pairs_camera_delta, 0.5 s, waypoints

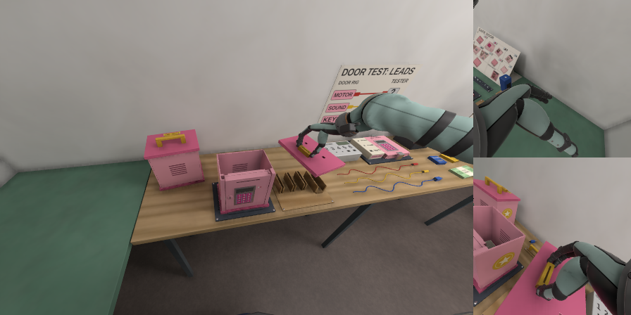R 224 -28 510, -31 78 55, -38 -63 68, 42, tips 10 12 104, 20 66 105, 6 67 105. L -485 3 151, -60 -6 80, 56 -75 36, 81, tips 13 10 103, 18 -89 104, 3 -89 105. Base. Head -10 32. Camera 528, 3 -75 -67

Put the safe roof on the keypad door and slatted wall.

R: position x=-84 y=-9 z=-47 rotation rx=+1.8 ry=-24.1 rz=-23.2 grip=-15 thumb thumb_x=+3 thumb_y=+28 thumb_z=-7 index index_x=-1 index_y=-14 index_z=-3 middle middle_x=-1 middle_y=-15 middle_z=-4 | L: position x=+0 y=+0 z=+0 rotation rx=+0.0 ry=+0.1 rz=+0.0 | base forward=+0 left=+0 turn_left=+0.0
